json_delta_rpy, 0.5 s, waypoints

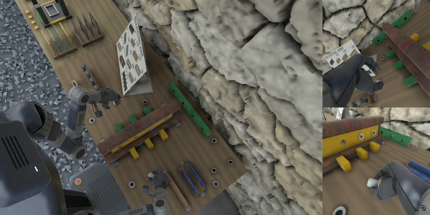R 377 -148 53, -20 46 -87, 92 39 0, 9, tips 15 30 124, 16 64 125, 6 44 64, -10 41 57, -21 40 52. L 382 252 223, 0 0 -100, -100 0 0, 32, tips 15 -23 124, 23 -70 125, 7 -71 125, -10 -40 66, -21 -39 59. Base. Camera 273 -241 1286, 27 30 -91, 83 -56 7

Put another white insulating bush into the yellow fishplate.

{"right": {"position": {"x": 20.9, "y": 117.7, "z": 29.8}, "rotation": {"roll": 0.5, "pitch": 0.2, "yaw": -14.3}, "grip": 0.00, "thumb": {"thumb_x": 1.8, "thumb_y": 18.7, "thumb_z": -6.2}, "index": {"index_x": 2.3, "index_y": -17.9, "index_z": -6.5}, "middle": {"middle_x": 0.0, "middle_y": 1.0, "middle_z": -1.4}, "ring": {"ring_x": -0.2, "ring_y": 1.2, "ring_z": -1.2}, "little": {"little_x": 0.1, "little_y": 0.6, "little_z": -0.9}}, "left": {"position": {"x": -0.1, "y": 0.3, "z": 0.0}, "grip": 0.34, "thumb": {"thumb_x": -0.7, "thumb_y": 0.6, "thumb_z": 0.0}, "index": {"index_x": 0.0, "index_y": -0.1, "index_z": 0.0}, "middle": {"middle_x": 0.6, "middle_y": -0.1, "middle_z": 0.0}, "little": {"little_x": -0.5, "little_y": -0.1, "little_z": -0.4}}, "base": {"forward": 0.0, "left": -0.1, "turn_left": 0.0}}
